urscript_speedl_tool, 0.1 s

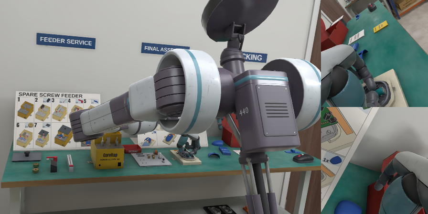R 392 440 1898, 20 98 -3, 14 0 99, 40, tips 21 16 153, 21 100 155, 9 54 93. L 188 534 1566, 6 100 5, -89 7 -44, 0, tips 24 -45 132, 27 -69 134, 9 -54 86. Base. Camera 563, 2 19 98, 100 -9 0

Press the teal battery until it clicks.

speedl(in_tool([0.000, 0.000, 0.000, 0.00, 0.00, 0.00]), a=5) # right
rq_move(168) # right
set_thumb([0.000, 0.000, 0.000]) # right
set_index([0.000, 0.000, 0.000]) # right
set_middle([0.000, 0.000, 0.000]) # right
speedl(in_tool([0.002, 0.001, -0.015, 0.00, 0.00, 0.00]), a=5) # left
rq_move(255) # left
set_thumb([0.000, 0.000, 0.000]) # left
set_index([0.000, 0.000, 0.000]) # left
set_middle([0.000, 0.000, 0.000]) # left
set_base([0.000, 0.000, 0.00])
